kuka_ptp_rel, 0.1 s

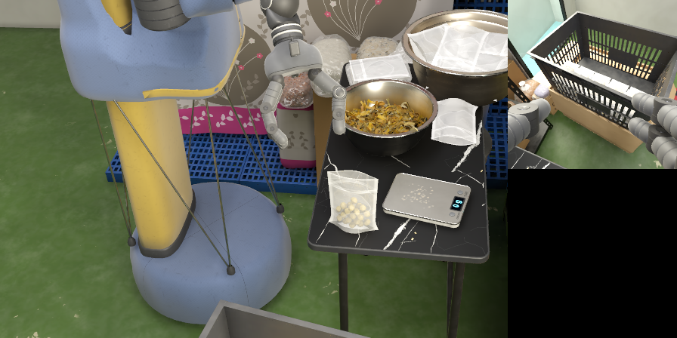R joints 96 -21 62 142 76 -13 -47, 481 -659 1103, 29 -70 -66, -95 -30 -10, 88, tips 0 -58 177, 15 53 178, -15 53 178. Torso joints 559. Camera 688 -1832 1962, -21 76 -62, 98 20 -9

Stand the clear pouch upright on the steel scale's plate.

PTP_REL {A1 2.53, A2 0.56, A3 3.06, A4 0.03, A5 -0.13, A6 -1.84, A7 -4.70}
GRIP(81.6)
SET_thumb({thumb_x 0.0, thumb_y 3.8, thumb_z 0.0})
SET_index({index_x 0.0, index_y -8.3, index_z 1.0})
SET_middle({middle_x 0.0, middle_y -8.5, middle_z 1.0})
SET_torso({t1 1.3})
